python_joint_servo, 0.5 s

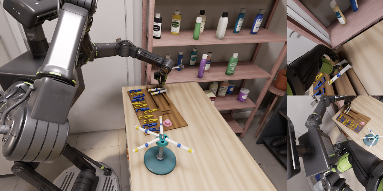R joints 114 38 -56 107 -25 99 -111, 172 -89 528, -82 1 -57, 42 68 -60, 49, tips 15 15 124, 21 79 125, 4 79 125, -12 80 122, -27 82 110. L joints 71 55 -81 74 54 -104 129, 485 493 76, -1 -1 -100, 36 -93 1, 18, tips 14 -30 124, 24 -63 126, 6 -63 126, -10 -40 66, -22 -39 59. Torso joints 463. Base. Camera 487 -596 759, -9 80 -59, 99 13 2
right.servo_j([1.996, 0.663, -0.971, 1.868, -0.435, 1.729, -1.938])
right.gripper.move(0.049)
right.move_thumb(0.015, 0.015, 0.124)
right.move_index(0.021, 0.079, 0.125)
right.move_middle(0.004, 0.079, 0.125)
right.move_ring(-0.012, 0.080, 0.122)
right.move_little(-0.027, 0.082, 0.110)
left.servo_j([1.232, 0.955, -1.417, 1.290, 0.935, -1.817, 2.248])
left.gripper.move(0.018)
left.move_thumb(0.014, -0.030, 0.124)
left.move_index(0.024, -0.063, 0.126)
left.move_middle(0.006, -0.063, 0.126)
left.move_ring(-0.010, -0.040, 0.066)
left.move_little(-0.022, -0.039, 0.059)
torso.move(0.463)
base.move(0.000, 0.000, 0.000)

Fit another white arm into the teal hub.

right.gripper.move(0.050)
right.move_index(0.021, 0.080, 0.125)
right.move_ring(-0.012, 0.079, 0.122)
left.servo_j([1.209, 0.943, -1.419, 1.252, 0.922, -1.792, 2.254])
left.gripper.move(0.019)
left.move_thumb(0.015, -0.031, 0.124)
left.move_little(-0.021, -0.039, 0.059)
